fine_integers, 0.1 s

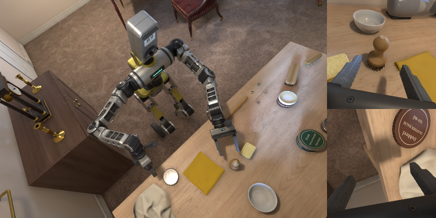R 499 -409 56, 32 -13 -94, 95 2 31, 98. L 719 -69 70, 79 -43 -44, -48 -88 0, 70. Camera 830 -307 927, -52 17 -84, 63 74 -24
49859,-40869,5602,19857,19901,1850,9821,71922,-6854,7019,23894,-6195,14867,7045

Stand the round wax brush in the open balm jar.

49861,-40866,5597,19857,19898,1849,9822,73080,-6994,7876,22579,-5576,16542,7045
